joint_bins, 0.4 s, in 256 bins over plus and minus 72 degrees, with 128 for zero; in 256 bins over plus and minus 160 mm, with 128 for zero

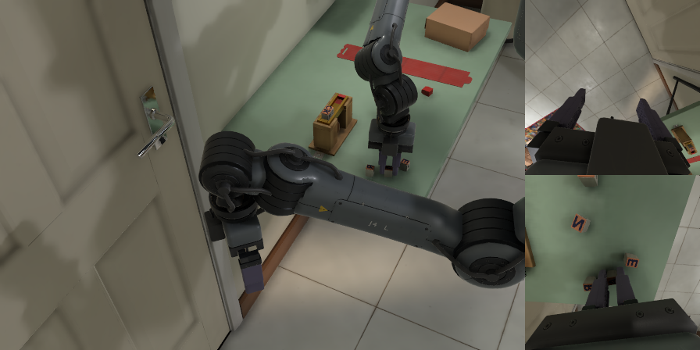R joints -3 70 -55 120 -44 -44 50, 173 -323 825, 0 0 -100, -87 50 0, 18. L joints 37 -15 -25 73 10 -112 20, 563 -14 1054, 0 0 -100, 0 -100 0, 94. Torso joints 557. Base. Camera 616 544 1806, -12 -69 -72, -96 26 -9

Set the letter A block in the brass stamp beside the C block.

128 130 129 130 126 129 131 0 128 128 128 128 128 128 128 255 128 128 128 128
